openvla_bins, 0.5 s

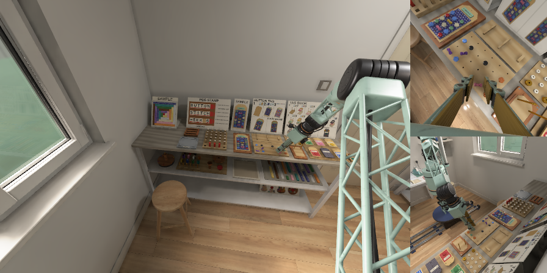R 563 92 1171, -22 55 81, 83 -32 45, 33. Base. Camera 821, 0 -81 -59

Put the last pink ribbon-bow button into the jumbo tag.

128 134 133 128 127 127 48 128 128 128
